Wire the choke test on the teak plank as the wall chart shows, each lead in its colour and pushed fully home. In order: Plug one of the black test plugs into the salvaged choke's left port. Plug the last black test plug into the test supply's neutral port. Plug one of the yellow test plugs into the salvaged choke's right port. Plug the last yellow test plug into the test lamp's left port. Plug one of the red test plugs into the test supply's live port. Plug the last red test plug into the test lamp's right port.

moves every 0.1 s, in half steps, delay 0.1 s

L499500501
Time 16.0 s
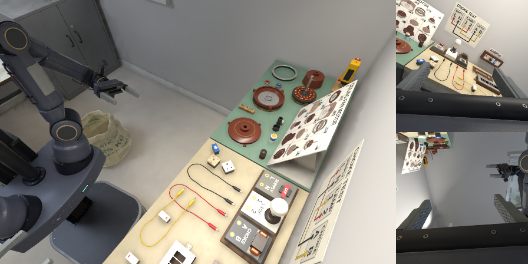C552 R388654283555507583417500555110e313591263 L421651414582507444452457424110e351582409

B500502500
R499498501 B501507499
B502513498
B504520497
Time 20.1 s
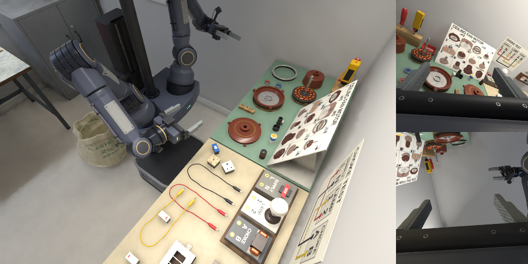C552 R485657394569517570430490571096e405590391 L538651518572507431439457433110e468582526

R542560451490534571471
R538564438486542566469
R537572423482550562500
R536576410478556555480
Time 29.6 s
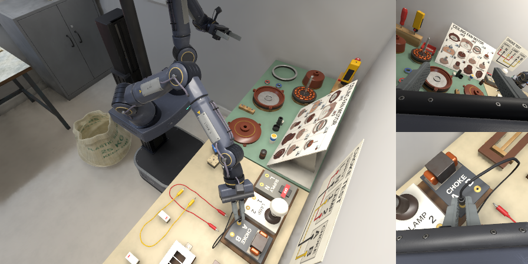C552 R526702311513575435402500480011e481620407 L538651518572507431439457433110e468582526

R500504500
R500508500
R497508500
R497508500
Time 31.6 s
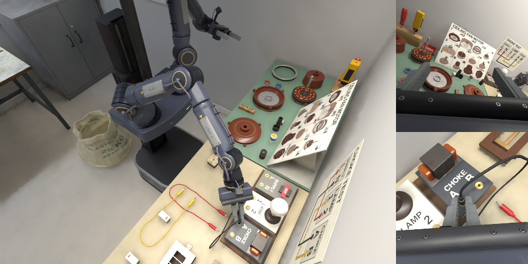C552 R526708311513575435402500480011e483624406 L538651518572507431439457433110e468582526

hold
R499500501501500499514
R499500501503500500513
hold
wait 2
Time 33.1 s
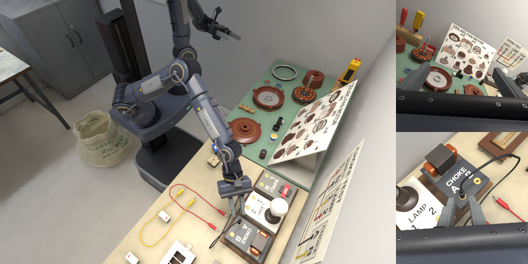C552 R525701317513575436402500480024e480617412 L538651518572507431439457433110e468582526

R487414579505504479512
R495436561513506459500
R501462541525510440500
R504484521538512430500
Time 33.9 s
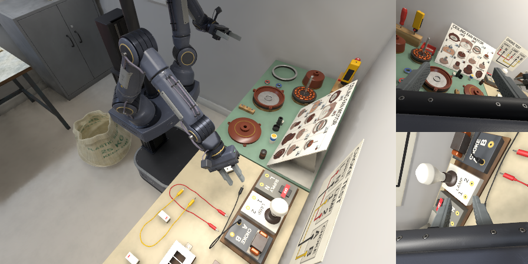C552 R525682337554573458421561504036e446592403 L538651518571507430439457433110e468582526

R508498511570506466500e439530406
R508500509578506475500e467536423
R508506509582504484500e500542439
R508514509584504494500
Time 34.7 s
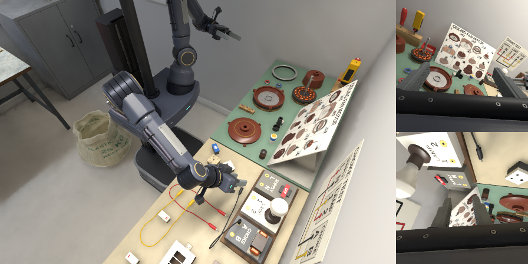C552 R529686341569567529440529575036e441609373 L538651518572507430439457433110e468582526

R507586510531500515500
R505584511511500506500
R504564507
R501536504
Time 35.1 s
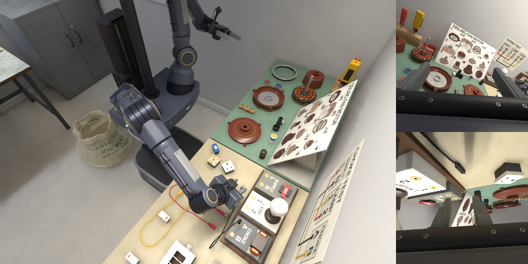C552 R530704343560564548439499579036e451626364 L538651518572507431439457433110e468582526

hold
hold
R500498500500500500500
hold
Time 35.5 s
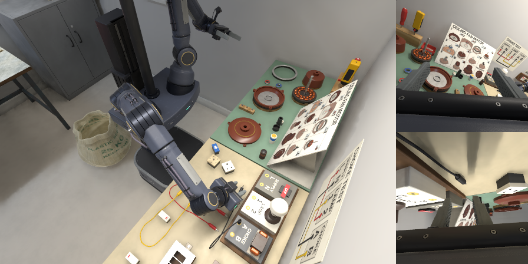C552 R531708343560564547439500579036e451627364 L538651518572507431439457433110e468582526

hold
R501504504
R508516509
R511530512499500501500
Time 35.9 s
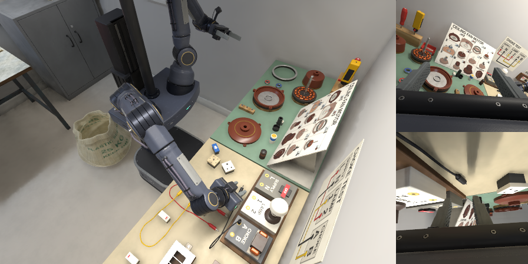C552 R531708343560564547439499579036e452628364 L538651518572507431439457433110e468582526

R511538509
R507536507
R501530504
R499520501
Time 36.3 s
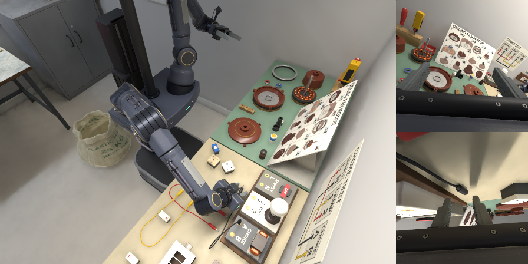C552 R533715345560565547438499579036e454632363 L538651518572507431439457433110e468582526

R499514501
R500508500
hold
hold
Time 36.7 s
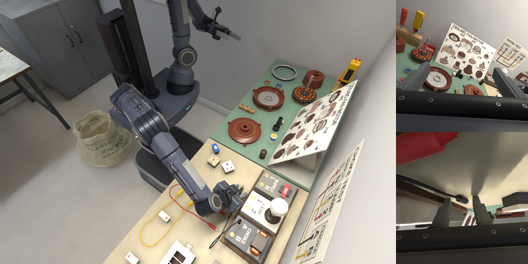C552 R533719345560565547439499579036e455634362 L538651518572507431439457433110e468582526

R499498501499500499464
hold
hold
hold
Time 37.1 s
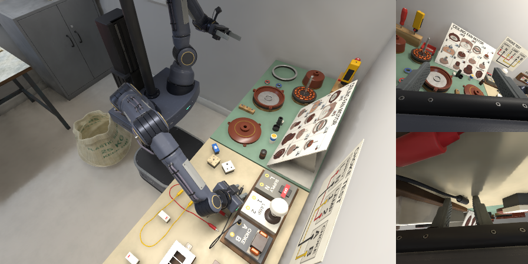C552 R534719345560565547439500579035e455634362 L538651518572507431439457433110e468582526

hold
hold
hold
hold
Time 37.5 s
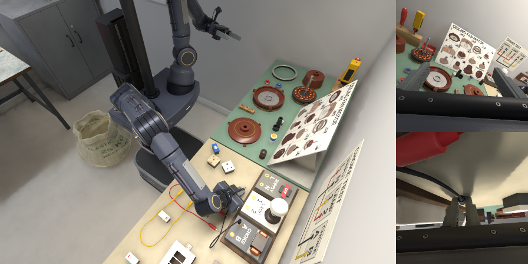C552 R533719345560565547439500579011e455634362 L538651518572507431439457433110e468582526

hold
R499478501
R497454503
R496430504
R496416504497504500500
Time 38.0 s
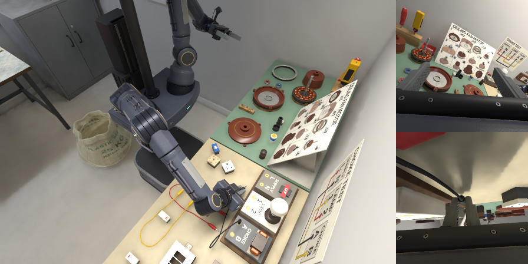C552 R533715345560565547439500579011e454631363 L538651518572507431439457433110e468582526

R496404507486516500500
R493400510473530501500
R493404515457540505500
R494420517445542509500
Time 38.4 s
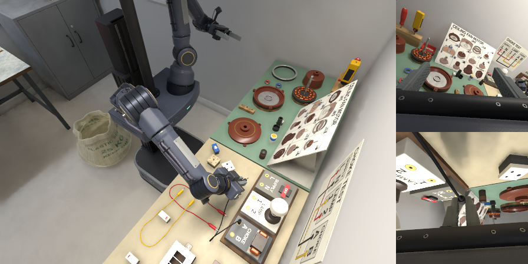C552 R533696346565569533448508585011e447613372 L538651518572507431439457433110e468582526

R495438515442538515500
R500456511447532517500e511444609
R506464509453528520500e535464614
R510468510451524525500e564482636
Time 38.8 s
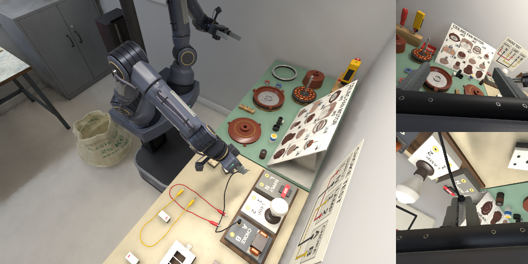C552 R532683349561578487470538587011e443594395 L538651518572507431439457433110e468582526

R513472510451524530500e585506651
R517474509450524537500
R521476507450524549500
R530478508451522561500
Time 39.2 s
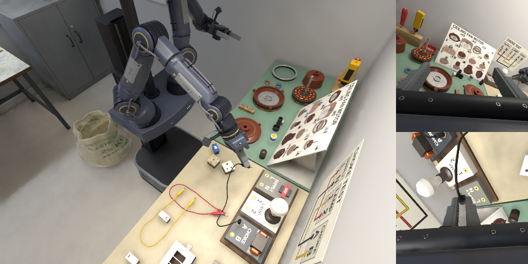C552 R534677351539579452473560576011e459594424 L538651518572507431439457433110e468582526

R534486506458516569500
R534498503468500570500
R528506498480476566500
R524508493492454561500
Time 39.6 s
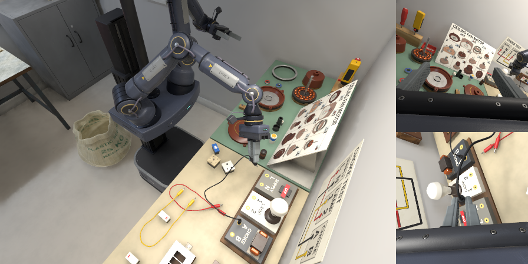C552 R541674353498568427449562560011e481616440 L539651519572507431440457433110e468582526

R524512493498442558500
R523518492502440551500
R523524492508438548500
R520536489513434546500
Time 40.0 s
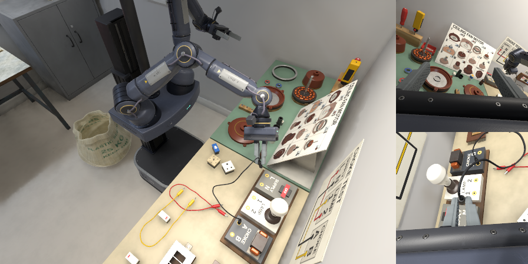C552 R547677351498565424411534531011e483619436 L538651519572507431439457433110e468582526

R520548489518432541500
R517560489515442533500
R513568490511462520500
R507568496507482510500
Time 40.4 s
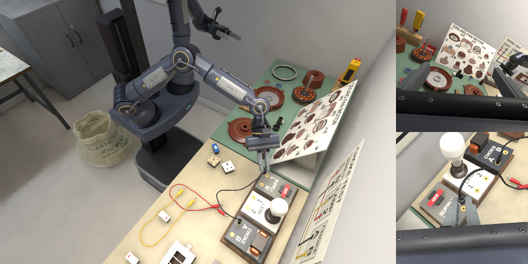C552 R551687349511574433401504488011e482616425 L538651518572507430439457433110e468582526

R503556497
R500540500
R497530500
R497516500
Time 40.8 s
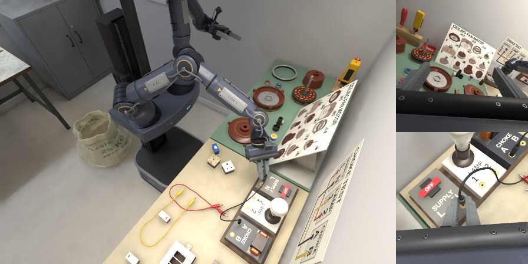C552 R553699348512576436402500480011e485621422 L538651518572507431439457433110e468582526

hold
R497500500
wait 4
R497498497
hold
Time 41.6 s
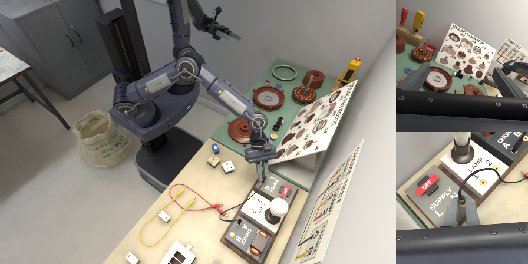C552 R553702348513576436402500480011e485622422 L538651518572507431439457433110e468582526

R499498499500498500500
R497498500
hold
hold
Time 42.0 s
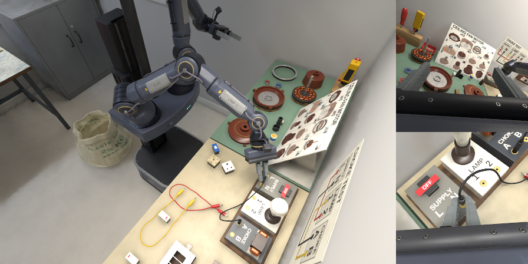C552 R553702348513576436402500480011e485622422 L538651518572507431439457433110e468582526

hold
R499502501
R499504501
R500506500
R499508499
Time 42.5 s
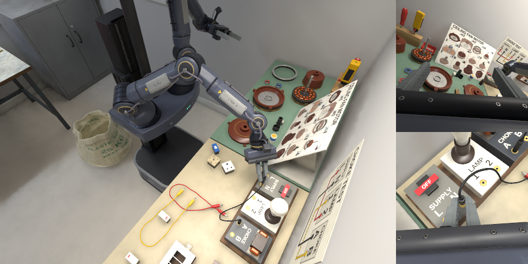C552 R553702348513576436402500480011e485622422 L538651518572507431439457433110e468582526

R497510500
R497508500
R497508500
R497508500
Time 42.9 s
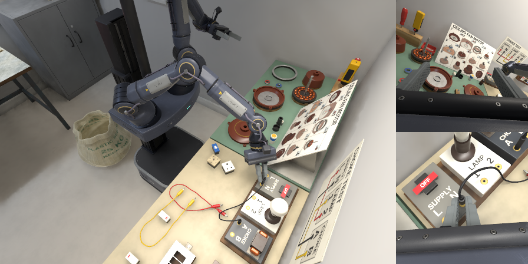C552 R553704348513576436402499480011e486624422 L538651518572507431439457433110e468582526

R499510499
R499512499
R499514499
R499514499
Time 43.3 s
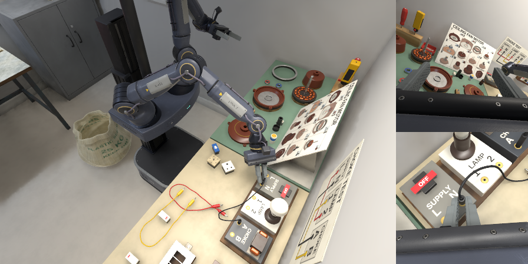C552 R553706348513576436402499480011e487625422 L538651519572507431439457433110e468582526

R499516499
R499520499
R499520499
R499500499500500500500
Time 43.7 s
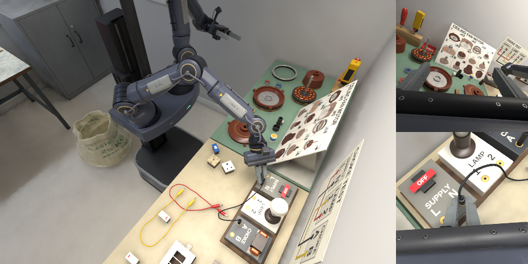C552 R553707348513575436402499480011e487626423 L538651519572507431439457433110e468582526

hold
R499500499503500500500
hold
hold
